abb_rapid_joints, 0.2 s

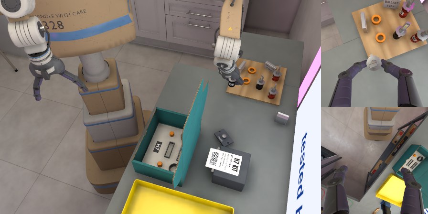R joints 119 0 -95 92 -84 29 92, 343 -51 338, 0 0 -100, 0 100 0, 126, tips 0 -74 146, 0 74 147. L joints 88 70 -124 97 -77 -16 -21, 207 583 82, -26 34 -91, 78 63 1, 23, tips 0 19 146, 0 -21 146. Torso joints 610. Base. Camera 950 209 985, -60 4 -80, 17 98 -7
T_ROB_R: MoveAbsJ [119.3,0.3,-95.4,92.2,-83.6,28.7,92.2], vmax, fine, tool0;
T_ROB_R: g_MoveTo 126.1;
T_ROB_R: Set_thumb [0.0,-74.4,146.1];
T_ROB_R: Set_index [0.0,73.6,146.7];
T_ROB_L: MoveAbsJ [87.5,70.1,-124.2,97.0,-76.7,-15.9,-21.3], vmax, fine, tool0;
T_ROB_L: g_MoveTo 23.4;
T_ROB_L: Set_thumb [0.0,19.4,145.6];
T_ROB_L: Set_index [0.0,-20.6,146.1];
Set_torso [609.8];
Set_base [0.0,0.0,0.0];

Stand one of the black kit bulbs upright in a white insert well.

T_ROB_R: MoveAbsJ [118.8,0.3,-95.6,92.4,-83.3,28.2,92.3], vmax, fine, tool0;
T_ROB_L: MoveAbsJ [92.1,66.4,-125.0,110.2,-84.2,-15.6,-7.0], vmax, fine, tool0;
T_ROB_L: g_MoveTo 8.5;
T_ROB_L: Set_thumb [0.0,7.0,140.8];
T_ROB_L: Set_index [0.0,-0.8,139.1];
Set_torso [613.2];
Set_base [-0.1,0.2,0.0];
